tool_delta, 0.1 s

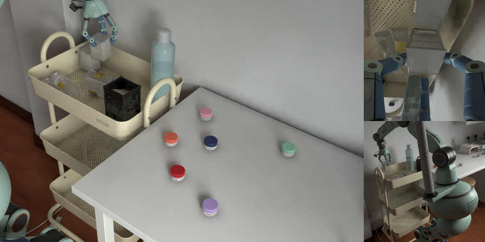R -230 708 1338, 21 98 -6, 79 -14 60, 58, tips 0 -39 146, 34 21 147, -28 17 145. Base. Camera 821, 4 62 78, 100 -6 0

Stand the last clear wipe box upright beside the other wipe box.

R505496528501500501485t500504499i496493499m500500500
